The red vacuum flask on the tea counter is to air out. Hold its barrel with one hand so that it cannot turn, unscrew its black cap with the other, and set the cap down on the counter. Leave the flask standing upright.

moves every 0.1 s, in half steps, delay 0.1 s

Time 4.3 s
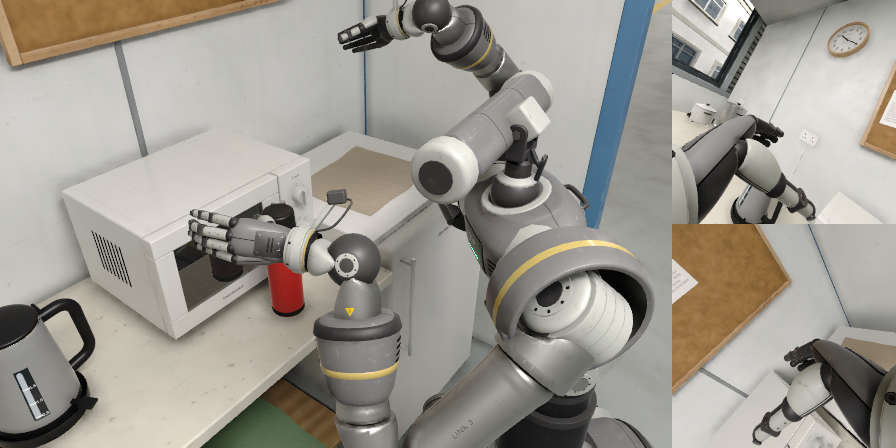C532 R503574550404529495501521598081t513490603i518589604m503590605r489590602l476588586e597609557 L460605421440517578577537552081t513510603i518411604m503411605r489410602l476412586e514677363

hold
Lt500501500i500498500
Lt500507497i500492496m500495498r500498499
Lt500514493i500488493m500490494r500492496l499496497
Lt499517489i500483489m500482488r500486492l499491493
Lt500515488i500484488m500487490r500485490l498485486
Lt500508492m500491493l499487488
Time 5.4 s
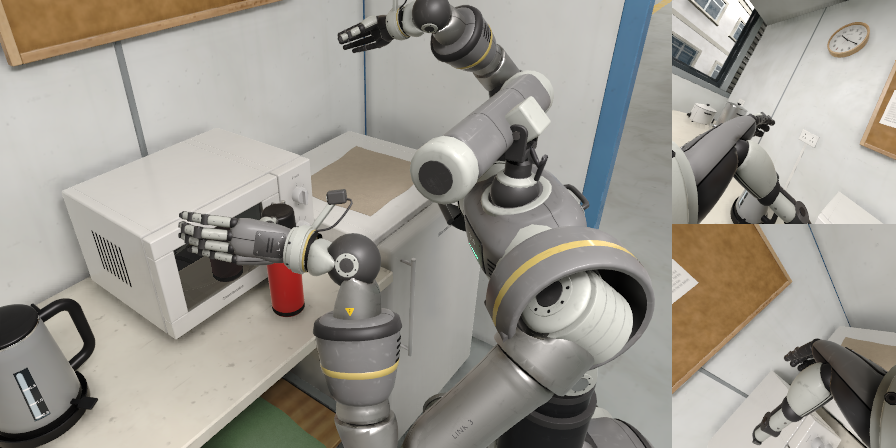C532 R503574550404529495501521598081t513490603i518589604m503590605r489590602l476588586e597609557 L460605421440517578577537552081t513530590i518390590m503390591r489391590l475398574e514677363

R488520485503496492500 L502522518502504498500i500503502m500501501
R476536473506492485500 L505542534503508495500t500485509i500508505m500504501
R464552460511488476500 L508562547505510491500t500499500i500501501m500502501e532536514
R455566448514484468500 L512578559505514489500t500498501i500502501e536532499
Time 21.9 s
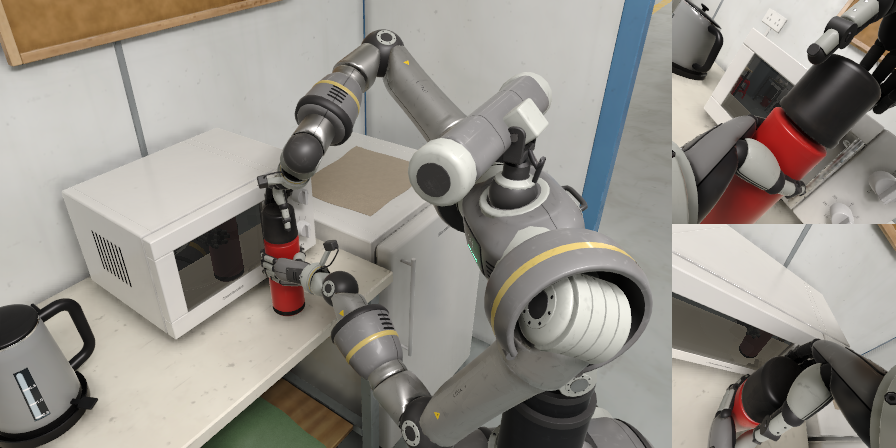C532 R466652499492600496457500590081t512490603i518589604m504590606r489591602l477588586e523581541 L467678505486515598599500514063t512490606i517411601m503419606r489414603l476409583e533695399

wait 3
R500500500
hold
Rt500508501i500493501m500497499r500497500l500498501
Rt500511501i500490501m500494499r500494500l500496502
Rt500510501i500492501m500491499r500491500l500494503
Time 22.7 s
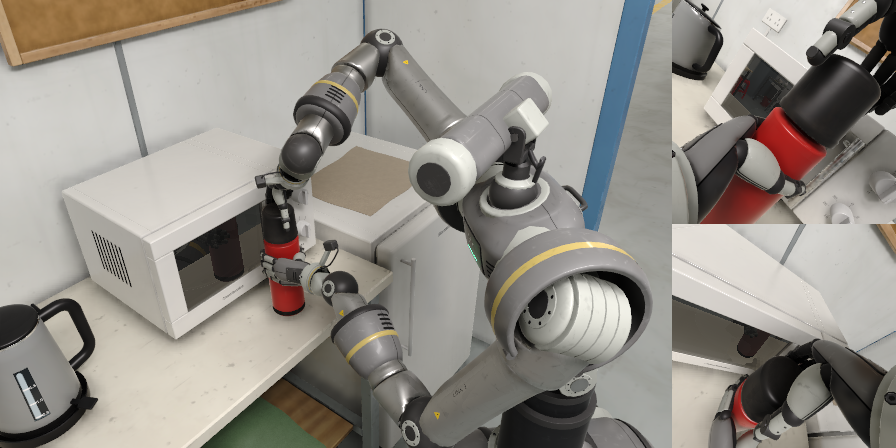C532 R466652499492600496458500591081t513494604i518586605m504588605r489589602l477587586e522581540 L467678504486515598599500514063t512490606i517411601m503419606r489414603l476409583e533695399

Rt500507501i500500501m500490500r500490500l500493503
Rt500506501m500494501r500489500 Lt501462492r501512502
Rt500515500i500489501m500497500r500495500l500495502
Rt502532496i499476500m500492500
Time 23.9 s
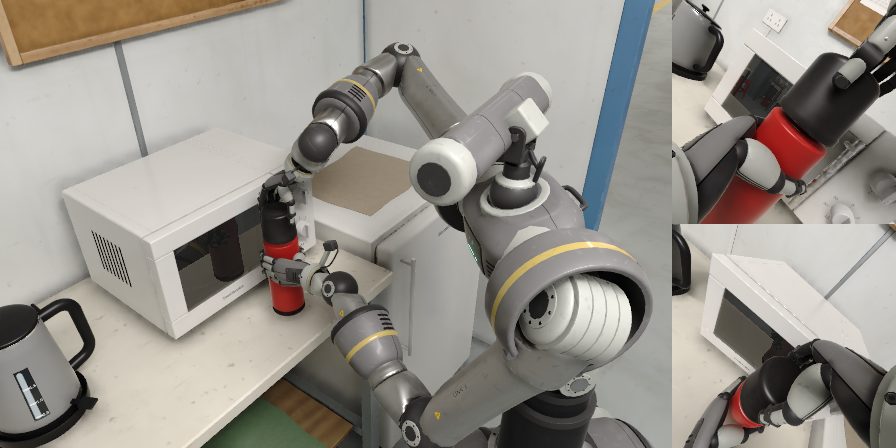C532 R466652500496600492414501551065t514504605i517582605m502582605r489576602l477576591e533591552 L467678504486515598599500514063t513490606i517410601m503419606r489414603l476409583e533695399

R498500498500404500500t498521498i500485501m501494500r501497500
R498500498500406500500t498512500i500491501m501496500r501499500
R498500500500408502500t500511500i500492501 Lt499462492l500503502
R500498500500408502500t502522499i500487501m501494500r501497500
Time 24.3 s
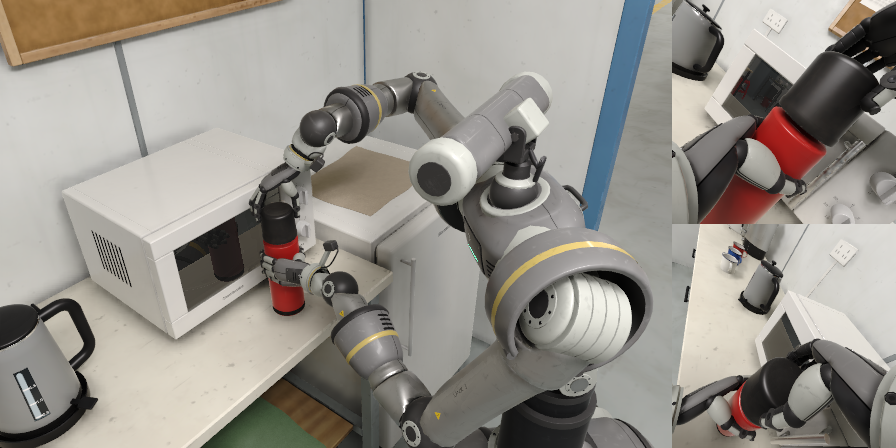C532 R466652499502600491401501483067t511501604i518581605m503582605r489576602l477576591e545610562 L467678504486515598599500514063t513490606i517410601m503419606r489414603l476409584e533695399

R500498500500410502500t504539493i499479500m501490500r500495500
R498498498500410502500t506551486i499472498m501486499r500494500e481476494
R498498498500408502500i499472498r500494500e464468489
R500496498500406500500t505551485i500471498m501486499r501494500l500499500 L500502502
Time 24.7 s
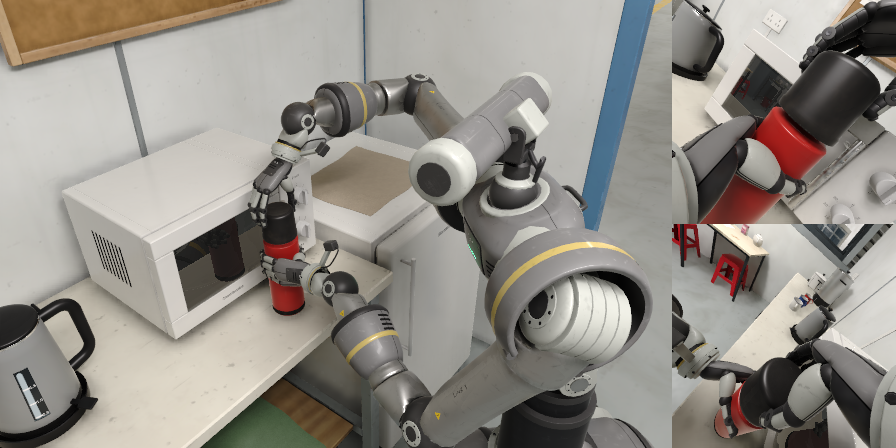C532 R466652500507600495433501426065t512502604i517580605m503581605r489575602l477576591e544611562 L467678504486515598599501514063t513490606i517410601m503419606r489414603l476409584e533695399

R499496496500402500500r501494500
R501496496498398500500e428462463 Le498496500
R501494496498396500500t503548486i499472498
R501494496498396500500t501540492i499477500m501489500r500495500
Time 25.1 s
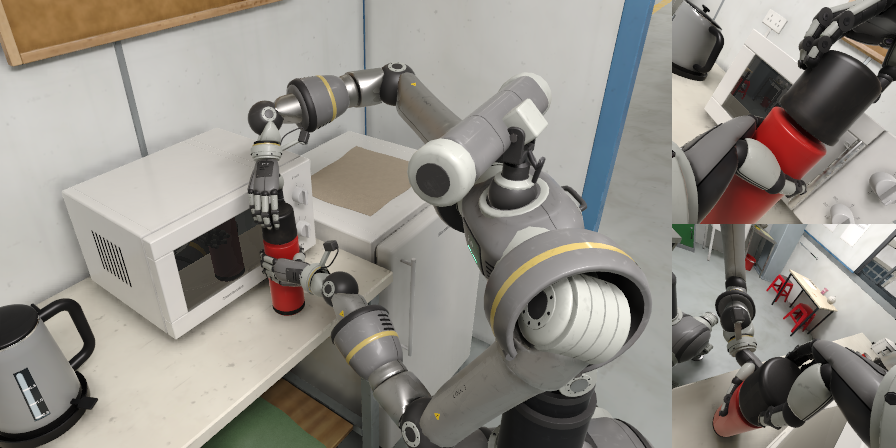C532 R466651500509600501499501400065t513502604i518580605m503580605r489575602l477575591e532602556 L467678504486515598599501514063t513490606i517410601m503419606r489414603l476409584e533695399

R503492494498404500500t500532496i499482500m501492500r500497500
R503490494498428500500t499522499i499488501m501495500r500498500
R502494498500454498500t499516500i499491501m501497500r500499500
R502498500500476498500t500524499i499488501m501495500
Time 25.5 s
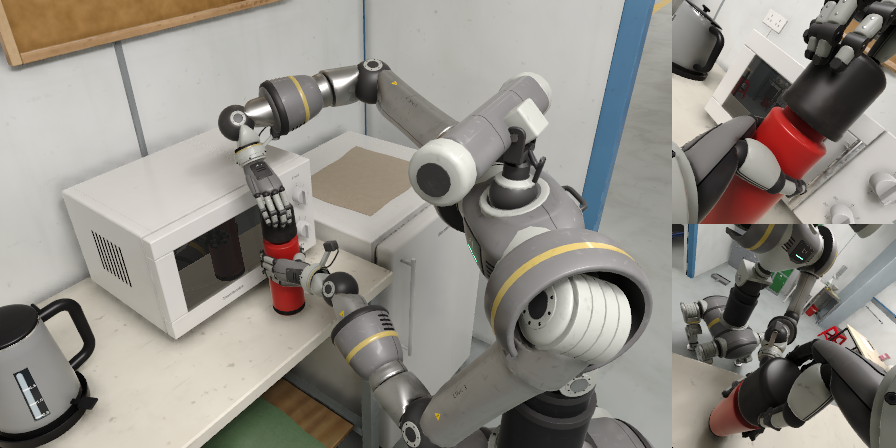C532 R466650499506600504556500417067t513501604i518580605m503580605r489575602l477575591e518597546 L467678504486515598599501514063t513490606i516410601m503419606r489414603l476409584e533695399

Rt501540493i499480500m501491500r501497500
Rt504553485i499473498m500487499r501495500 Lt498462492l501503502
Ri499472498
R502496500r500494500 Lt498475497i501505502m500513500r500508501l501502501
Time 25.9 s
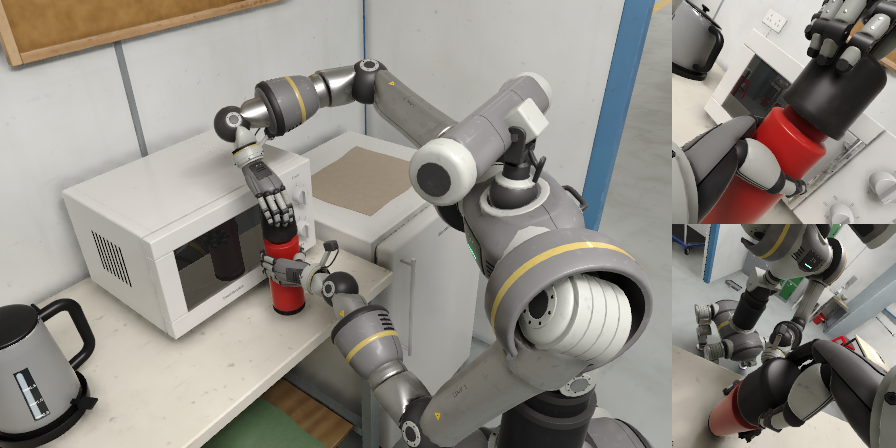C532 R466650499506600505561500421065t512502604i518579605m503580605r489575602l477575591e516597545 L467678504486515598599501514063t513490606i517410601m503419606r489414603l476409584e533695399

R504486499m501486499 Lt499494500i500501500m500503500r500502500l500501500
R504472499 Lt500500501i500499500m500499500r500499500
R502458500 Lt500499500i500499499
R502448500 Lt500497500i500498499m500499500r500498500l500498499
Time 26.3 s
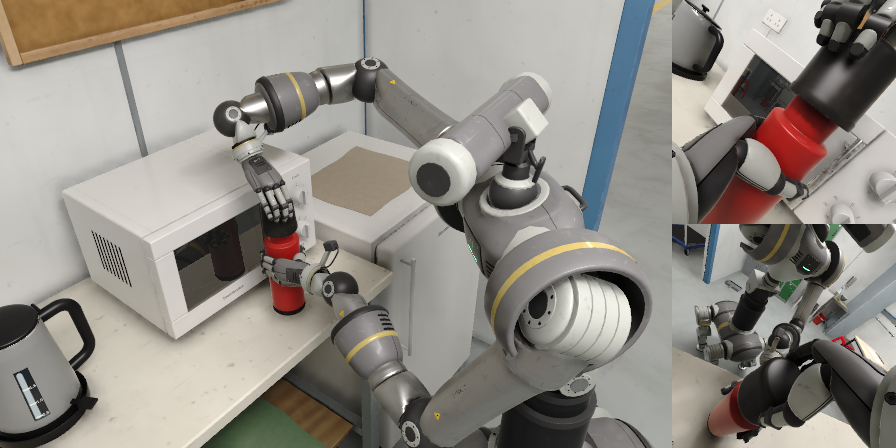C532 R466646499506600504561500421065t512502605i518580605m503580605r489575602l477575591e516596545 L467678504486515598599501514070t513496606i517409601m504418606r489414602l476409583e533695399

R502444500 Lt500496500i500498499m500499500
R509446505502504500500t503546488i499474498m501488499r501495500 Lt499499501i500495497m500496500r500496499l500497498
R525452523502520498500t502537493i499479499m501490499r501496500 Lt499511499i500486493m500488497r500492497l500494495
R547466546500534498500t501528497i499483501m501493500r501497500 Lt497524492i501485492m500484494r500492496l499491491
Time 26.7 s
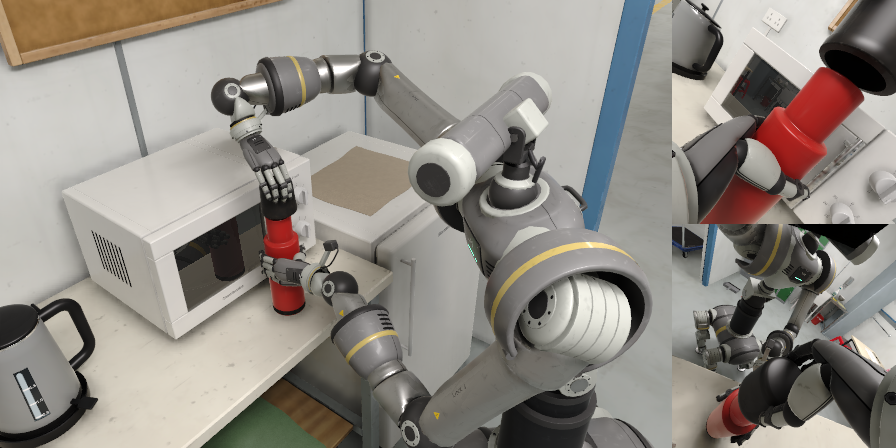C532 R467634500506600505559500419065t512503605i518580605m504581605r489575602l477575591e518592544 L467678505486515598599500514074t513496607i517406598m504415606r489410602l477407582e533695399

R567494566500546500500t500518499i498488501m500495500r501498500 Lt502531485i501488493m500485491r500490494l499493493
R574526571500552500500t500514500i498490501m500496500r501499500 Lt501530481m500488491r500488492l498494493
R569558565500554498500t500514500i499490501 Lt500513491i500497498r500491494l499496496
R560580554500552498500t501528497i499483501m501492500r500497500 Lt499502499
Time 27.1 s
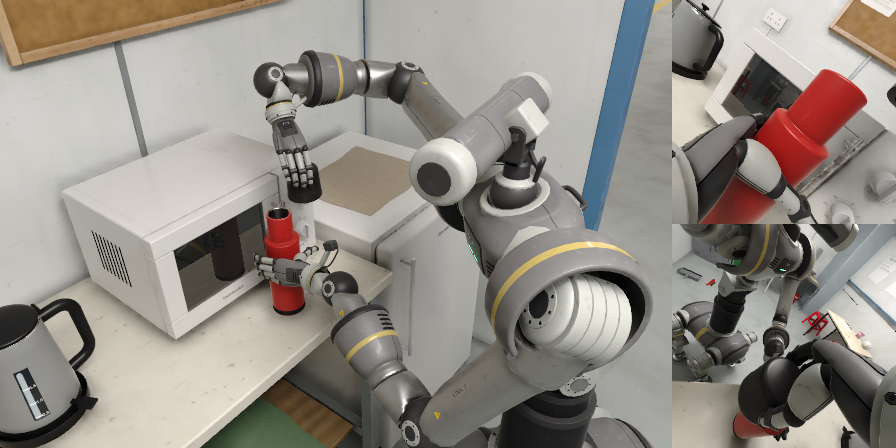C532 R481635514508600502527500404067t512501604i518581605m503581605r489576602l477575591e537603558 L467678504486516598599500514081t514529591i518391590m504397597r489397594l476400575e533695399

R548594544500552500500t503545490i499475499m501488499r500495500
R539602537500552500500t504551485i499471498m501485499r500494500 Lt498497502r500499499
R530608528500552498500i499470498r501493500e579626489 Lt500498501l500501501
R523612523500552498500e580604479 L499498496
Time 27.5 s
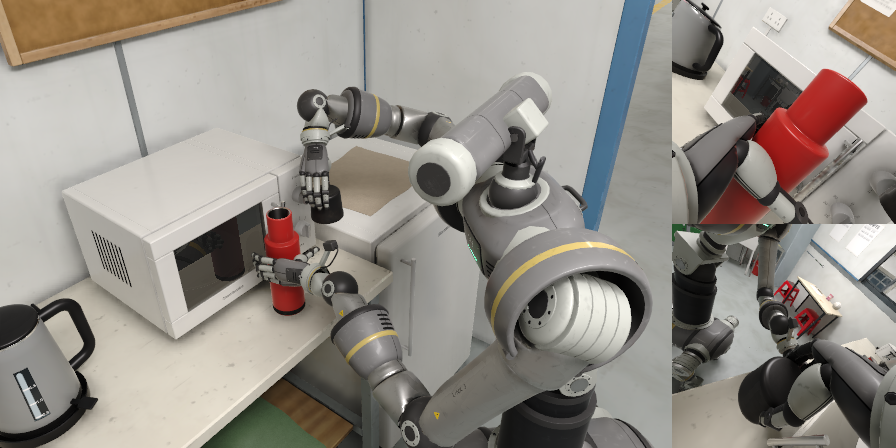C532 R491656523508600498488499401065t512503604i518581605m503581605r489576602l477575591e556635564 L467678504486516598599500514081t512528593i517390590m504395595r489394592l475397573e533695399

R519614518502552500500e579586473 L502496484e489498477
R514612512500550500500t504548486i498471498r501494500e574572468 L506494469e478494455
R509606507500546500500t503540491i498475499m500488499r501495500 L507492451e473492433
R507596505500540500500t502531495i498481500m500491499r501496500 L508488436e480494424
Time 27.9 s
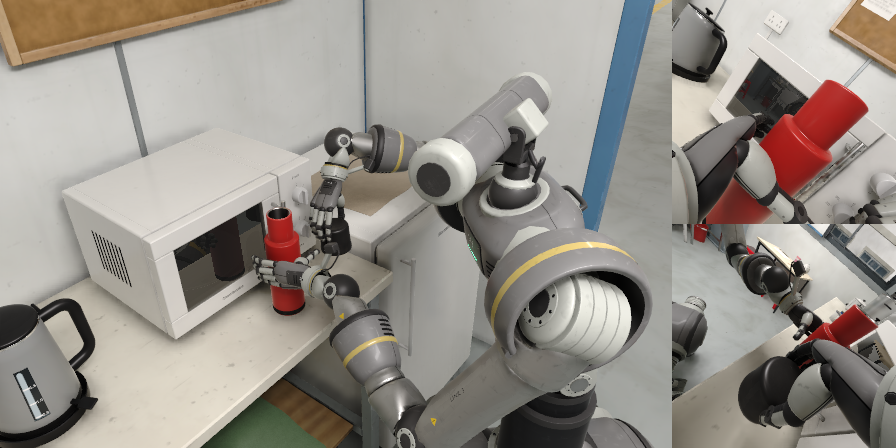C532 R495681526508600495452499413065t513503605i518581605m504581605r489575602l477575591e573655558 L468677500486516598599500514081t512527593i517390590m504395595r489394592l475398574e531695394

R505578503500534500500t501522498i499486501m501494500r501497500 L510484424e491496420
R502562500500526500500t500515500i499489501m501496500r500498500 L513482418e501496417
R500546500t499512500i499491501m501497500r500499500 L513478416i500501501e505492417
R500532500t500519499i499488501m501495500r500498500 L511476420i500502502e512496426
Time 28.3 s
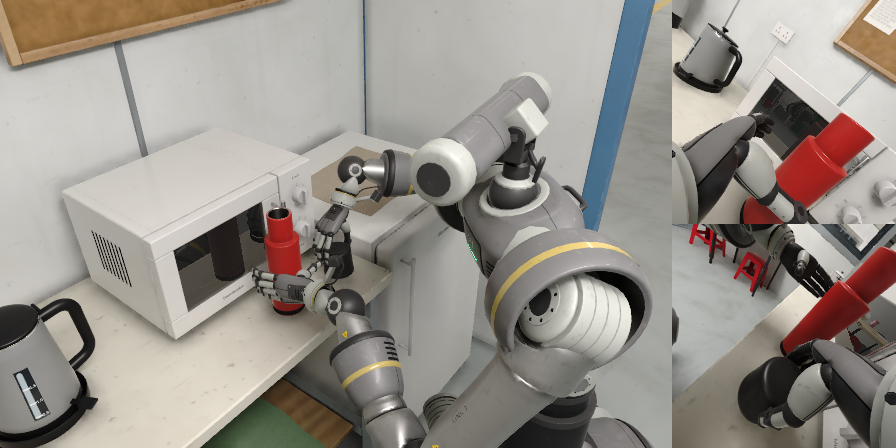C532 R495697526507600493433500426067t513501604i518581605m503581605r489575602l477575591e582663552 L470674483486516598599500514081t513527593i517390590m504395595r489394592l475398574e528694377

R500522500t501535495i499480500m501491500r501496500 L509478432i500503502
R500516500t504550486i499471498m501486499r501494500 L507484449i500503502
R500512500t504551485i499470498m501485499 L503486465i500503502
R500508500 L503492479
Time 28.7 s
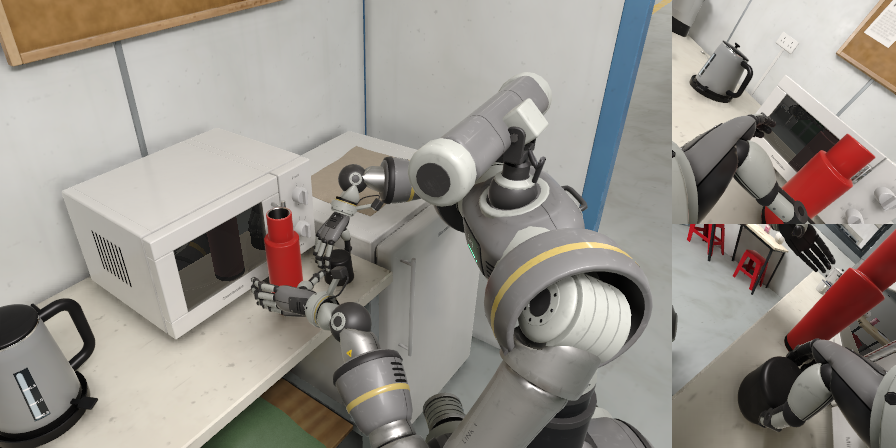C532 R495702526507600494433500426065t513503604i518581605m504581605r489575602l477575591e583664551 L472669469486516598599500514081t513526594i517393592m504395595r489394592l475398574e530692364

Rr500493500
Rt504549486
Rt503544489i498473499m500487499r501494500
Rt501535494i498478500m500490500r501495500
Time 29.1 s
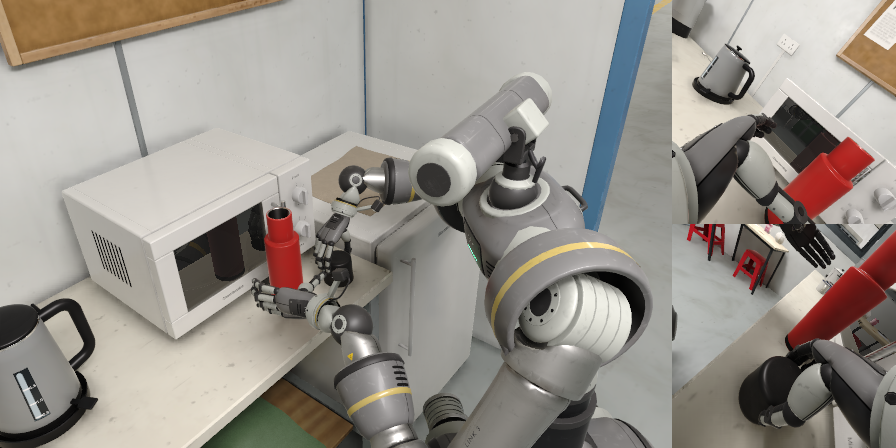C532 R495702526506600494433500426065t513503605i518581605m504581605r489575602l477575591e583665551 L472669468486516598599500514081t513526594i517395593m504395595r489394592l475398574e531692361

Rt500522498i499487501m500494500r501497500
Rt500505500i500497500m501499500r500499500
Rt500501500i501500500m501500500r500501500
Rt501500500i500501500m500501500l500501500
Rt500501500m500501500r500501500l500502500
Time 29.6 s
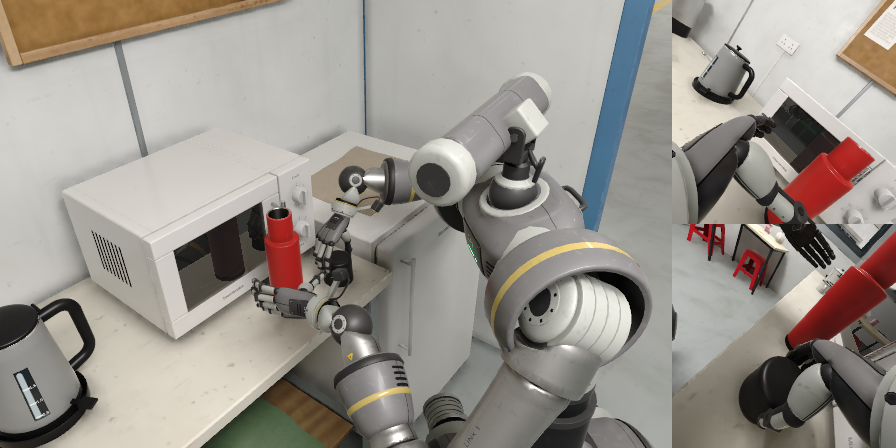C532 R495702526506600494433500426069t513501604i519582605m504582605r489576602l477575591e583665551 L472669468486515598599500514081t513526594i517395593m504395595r489394592l475398574e531692361

Rt500501500i500501500m500501500r500501500
Rt500497499i500503500m500504500r500504500l500503499
Rt500495499i500506499m500507500r500507500l500506498
Rt500491499i499506499r500510500l500507497
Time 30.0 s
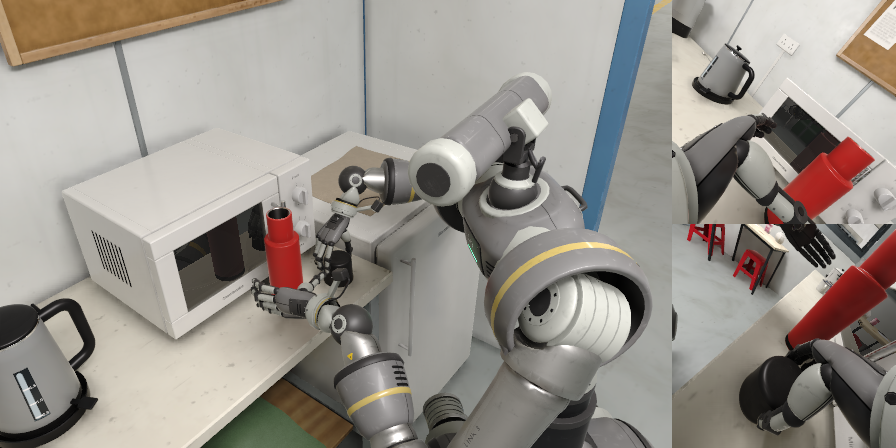C532 R495703526507600494433500426073t513499604i518585605m504585605r489579602l477578591e583665551 L472669468486515598599500514081t513526594i517395593m504395595r489394592l475398574e531692361

Rt500491499r500509500l500507497
Rt500493499r500506500l500507496
Rt500497500i500499501r500503500
hold
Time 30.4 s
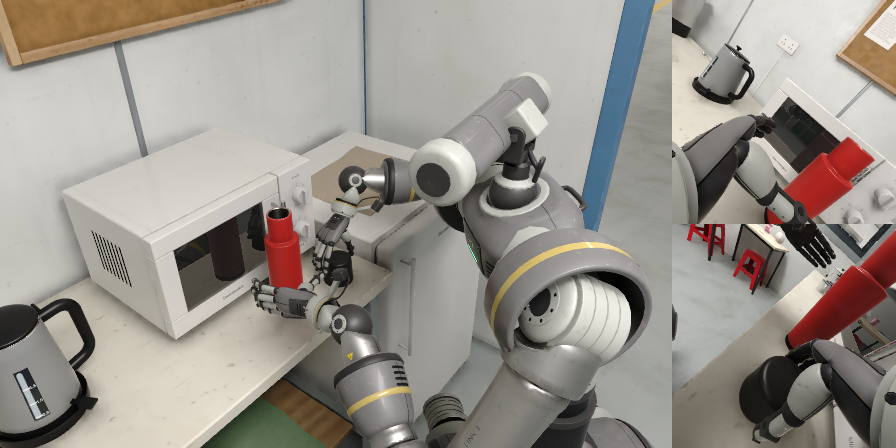C532 R495703526507600494433500426081t513489603i518590604m503590605r489589602l477585587e583665551 L472669468486515598599500514081t513526594i517395593m504395595r489394592l475398574e531692361

hold
hold
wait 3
R500496500
R498484502
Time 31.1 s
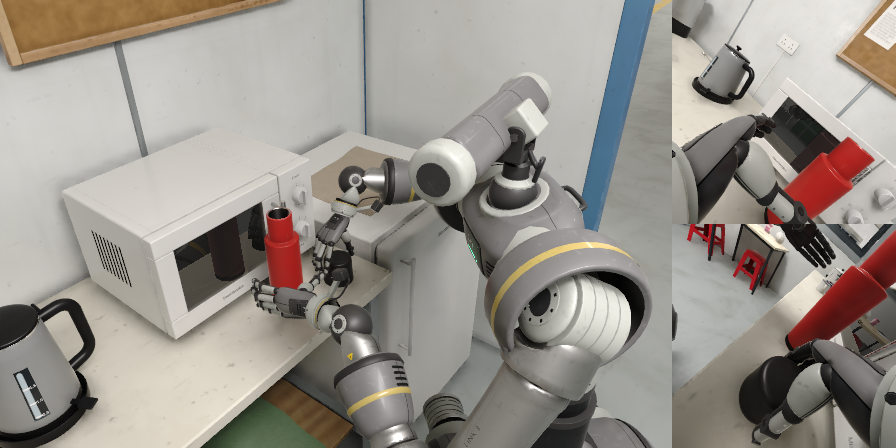C532 R495702526507600494433500426081t513489603i518589604m503590605r489590602l477585587e583665551 L472669468486515598599500514081t513526594i517395593m504395595r489394592l475398574e531692361

R496464503
R496440503
R497422505
R497408505
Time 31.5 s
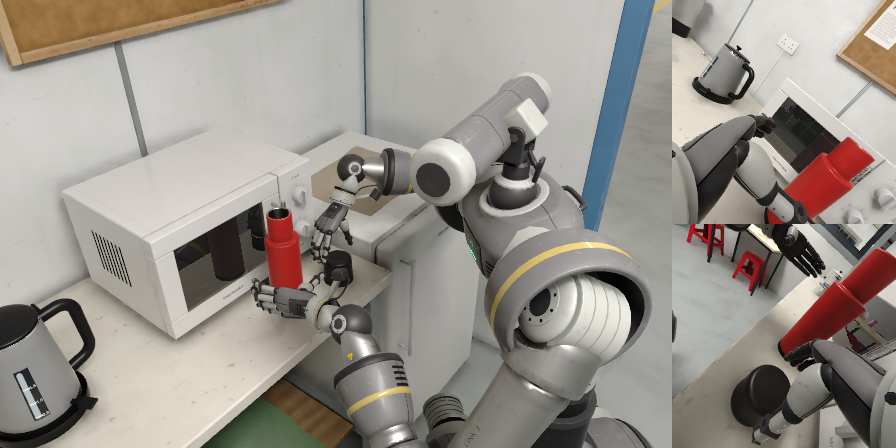C532 R495693527506600494433500426081t513489603i518589604m503590605r489590602l477585587e582663553 L472669468486515598599500514081t513526594i517395593m504395595r489394592l475398574e531692361

R495406505
R495418505
R496436503
R498456502
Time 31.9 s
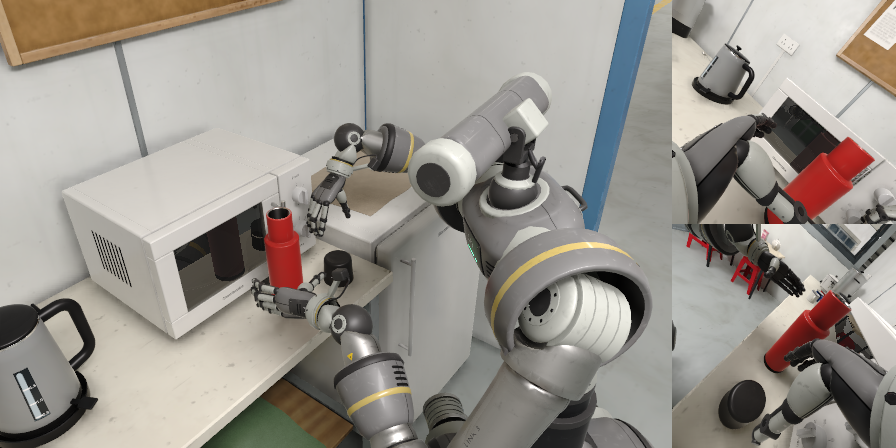C532 R494674528506600494433500426081t513489603i518589604m503590605r489590602l477585587e577658556 L472669468486515598599500514081t513526594i517395593m504395595r489394592l475398574e531692361

R498472502
hold
R500498500
hold
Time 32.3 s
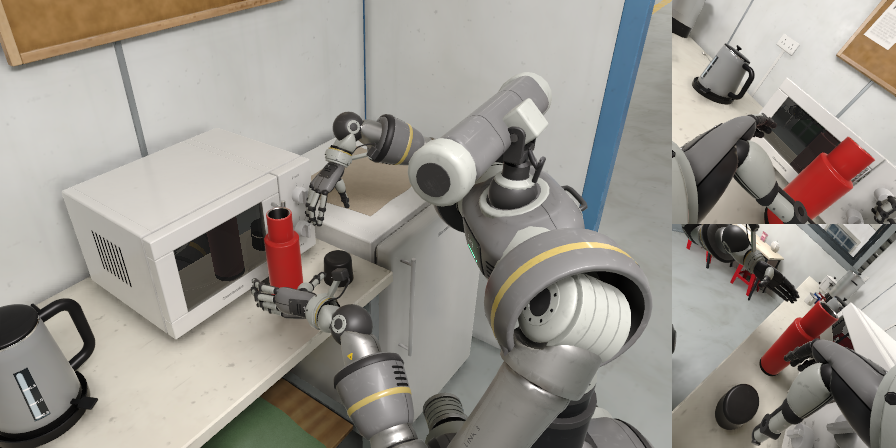C532 R493669528506600494433500426081t513489603i518589604m503590605r489590602l477585587e575656557 L472669468486515598599500514081t513526594i517395593m504395595r489394592l475398574e531692361

hold
R500500500
hold
hold
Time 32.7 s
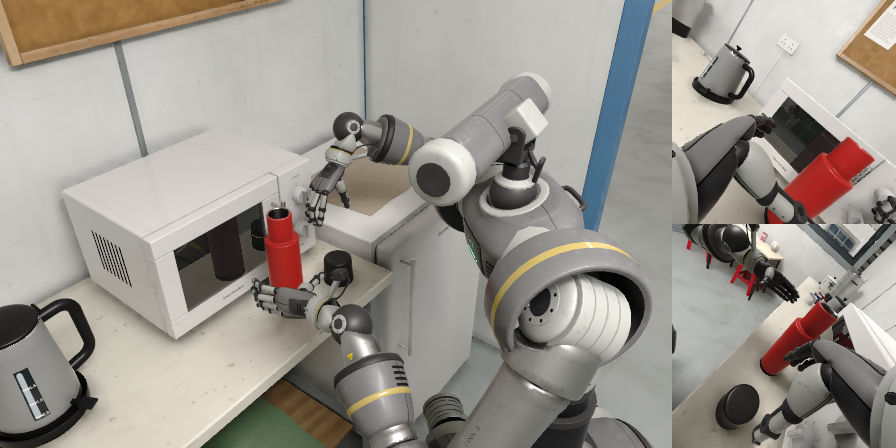C532 R493669528507600494433500426081t513489603i518589604m503590605r489590602l477585587e575656557 L472669468486515598599500514081t513526594i517395593m504395595r489394592l475398574e531692361

hold
hold
hold
hold
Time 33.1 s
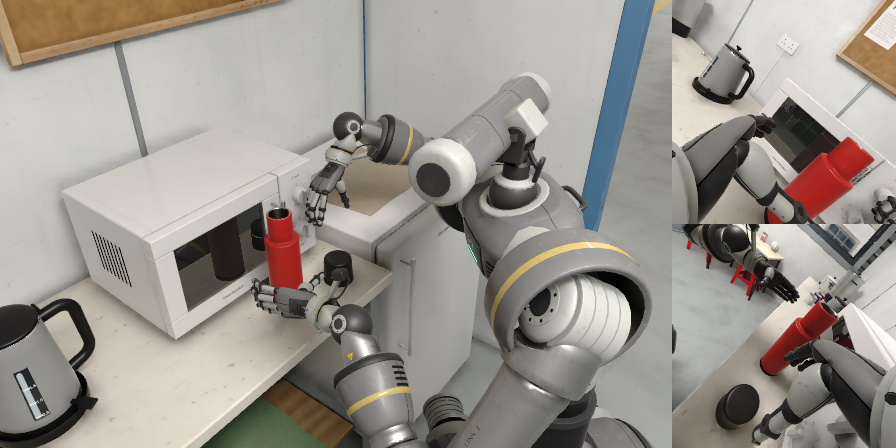C532 R493669528507600494433500426081t513489603i518589604m503590605r489590602l477585587e575656557 L472669468486515598599500514081t513526594i517395593m504395595r489394592l475398574e531692361

done
